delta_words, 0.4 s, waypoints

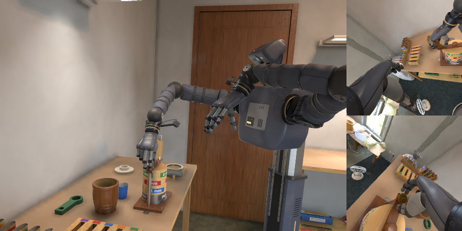R -80 336 989, 0 100 0, -20 0 -98, 39, tips 15 20 125, 23 74 126, 6 73 125, -10 40 66, -21 39 60. L 175 145 852, 0 100 0, 91 0 42, 96, tips 15 12 123, 21 -106 124, 4 -106 125, -13 -107 122, -28 -104 102. Base. Camera 528, 1 12 99, 100 -4 0

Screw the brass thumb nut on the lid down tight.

R right 0 ccw 33 close 1t500500500i500500500m500500500r500501499l501500500 L right 0 tipaway 0 B501500500
